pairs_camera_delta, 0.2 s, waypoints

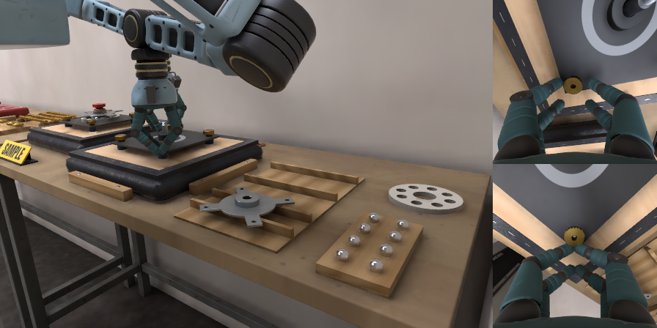R -172 -34 706, 3 96 28, 99 -7 11, 0, tips 18 -8 127, 19 7 127, -19 6 127, -19 -6 127. L -218 -107 941, 3 95 30, -75 22 -62, 34, tips 18 25 131, 19 -25 131, -19 -24 131, -19 24 131. Base. Camera 255, -3 -95 -30

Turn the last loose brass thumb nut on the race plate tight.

R: position x=-1 y=-3 z=+5 rotation rx=+0.4 ry=-0.5 rz=+0.0 grip=+41 thumb thumb_x=+0 thumb_y=-23 thumb_z=+4 index index_x=+0 index_y=+24 index_z=+4 middle middle_x=+0 middle_y=+23 middle_z=+4 ring ring_x=+0 ring_y=-23 ring_z=+4 | L: position x=+0 y=+0 z=+1 rotation rx=-0.1 ry=+0.0 rz=+0.0 grip=+1 thumb thumb_x=+1 thumb_y=+0 thumb_z=+0 index index_x=+0 index_y=+0 index_z=+0 middle middle_x=+0 middle_y=+0 middle_z=+0 ring ring_x=+0 ring_y=+0 ring_z=+0 | base forward=+0 left=+0 turn_left=+0.0
